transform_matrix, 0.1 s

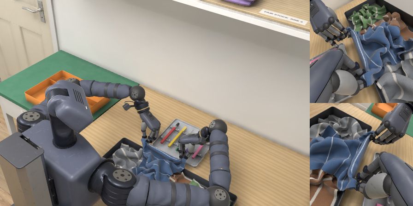R 468 -230 78, -26 -2 -97, -7 100 0, 0, tips 15 39 125, 22 51 126, 6 45 124, -12 47 122, -28 88 110. L 451 -44 74, -26 -2 -97, -7 100 0, 0, tips 16 -38 125, 22 -51 126, 4 -50 126, -12 -47 122, -28 -49 109. Camera -437 -707 1183, 64 45 -62, 61 -79 5
right matrix: -0.964 -0.067 -0.256 0.468 -0.064 0.998 -0.018 -0.230 0.257 -0.001 -0.967 0.078; gripper: 0.000; thumb: 0.015 0.039 0.125; index: 0.022 0.051 0.126; middle: 0.006 0.045 0.124; ring: -0.012 0.047 0.122; little: -0.028 0.088 0.110
left matrix: -0.963 -0.070 -0.259 0.451 -0.067 0.998 -0.019 -0.044 0.259 -0.001 -0.966 0.074; gripper: 0.000; thumb: 0.016 -0.038 0.125; index: 0.022 -0.051 0.126; middle: 0.004 -0.050 0.126; ring: -0.012 -0.047 0.122; little: -0.028 -0.049 0.109

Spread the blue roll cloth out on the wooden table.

right matrix: -0.964 -0.068 -0.257 0.468 -0.065 0.998 -0.019 -0.230 0.258 -0.001 -0.966 0.098; thumb: 0.019 0.072 0.108; index: 0.018 0.030 0.116; middle: 0.005 0.038 0.120; little: -0.028 0.089 0.110
left matrix: -0.963 -0.069 -0.260 0.451 -0.066 0.998 -0.019 -0.044 0.261 -0.001 -0.965 0.094; thumb: 0.020 -0.074 0.107; index: 0.018 -0.030 0.115; middle: 0.005 -0.038 0.120
